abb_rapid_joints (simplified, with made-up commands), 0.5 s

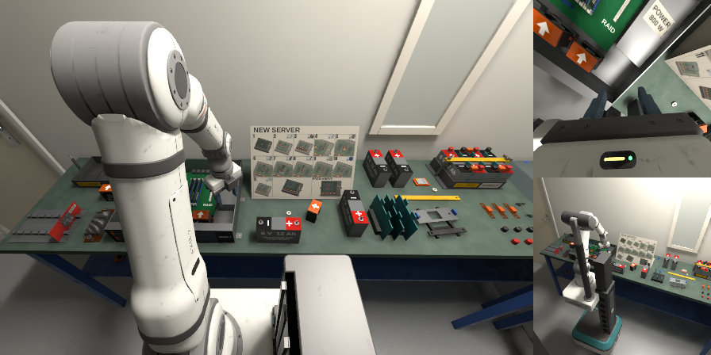R joints 90 17 126 0 37 -46, 58 -407 148, 1 0 -100, -70 -71 -1, 56. Torso joints 555. Base. Head -90 46. Camera -77 70 737, 0 -70 -72, -100 0 0
MoveAbsJ [90.4,17.5,125.7,0.5,37.1,-46.0], v10, fine, tool0;
g_MoveTo 56.4;
Set_torso [554.6];
Set_base [0.0,0.0,0.0];
Set_head [-89.9,45.8];

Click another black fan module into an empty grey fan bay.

MoveAbsJ [106.6,20.6,120.8,0.2,38.8,-33.1], v300, fine, tool0;
